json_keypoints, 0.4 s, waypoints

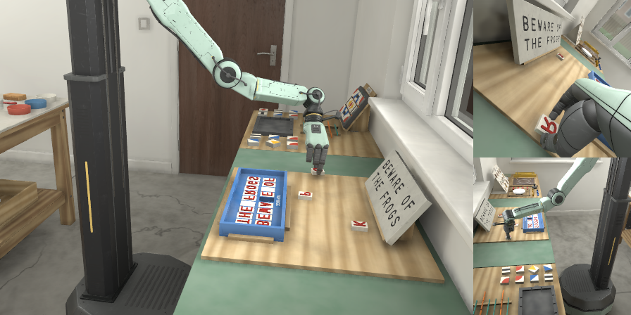R 688 38 44, 0 -2 -100, 12 -99 2, 15, tips 19 32 148, 20 81 150, 8 52 84, -13 49 74. Base. Camera 599 -1521 614, -13 93 -33, 99 15 3
{"arm": {"points": [687.3, 40.7, 163.9, 685.5, 55.4, 43.5, 689.7, 20.6, 44.3], "thumb": [19.3, 32.3, 148.1], "index": [20.2, 80.6, 149.5], "middle": [8.2, 52.4, 84.0], "ring": [-13.3, 48.8, 74.4]}, "base": [0.0, 0.0, 0.000]}

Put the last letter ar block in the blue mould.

{"arm": {"points": [684.7, 12.2, 194.8, 681.4, 17.5, 74.5, 689.2, -1.2, 75.2], "thumb": [19.6, 40.3, 146.2], "index": [21.1, 72.5, 147.8], "middle": [8.2, 52.4, 78.5], "ring": [-13.3, 49.8, 70.5]}}
